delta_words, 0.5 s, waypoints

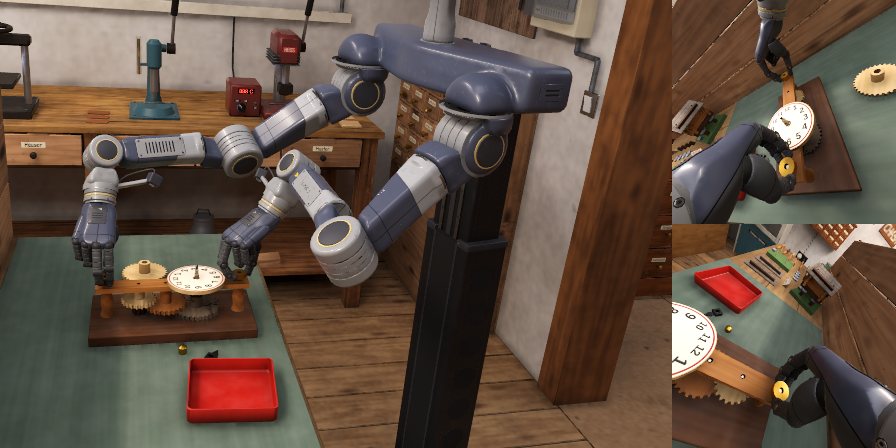R -388 657 1254, 0 100 0, 15 0 -99, 21, tips 15 29 124, 24 65 126, 6 65 125, -10 43 56, -22 42 51. L -138 657 1319, -1 100 0, 82 0 57, 20, tips 14 -29 124, 24 -65 125, 6 -64 125, -10 -42 56, -22 -42 51. Base. Camera 777, 3 38 93, 100 -9 0

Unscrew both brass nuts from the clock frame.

R right 1 near 1 cw 9 open 9t500495500i500505500m499505500r500500500l500500500 L right 0 cw 9 open 8t501505500i500495500m500495500r500501500l500500500 B500500500
